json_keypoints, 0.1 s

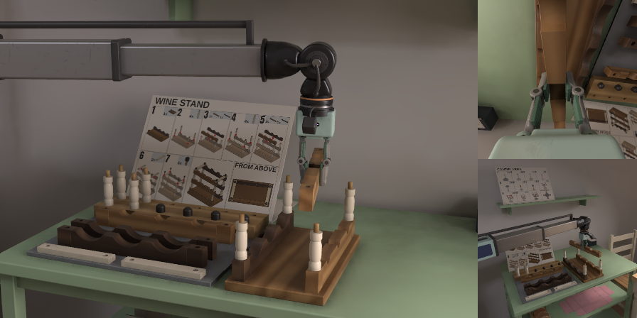R 1022 170 990, 0 0 -100, -99 -16 0, 24. Camera 1332 -1122 1336, -33 92 -23, 94 34 1
{"arm": {"points": [1021.8, 169.1, 1110.1, 1043.3, 173.0, 990.1, 1000.1, 166.1, 990.1]}}

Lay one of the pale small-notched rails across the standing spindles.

{"arm": {"points": [1061.3, 168.5, 1105.0, 1071.4, 169.0, 985.0, 1051.0, 168.7, 985.0]}}
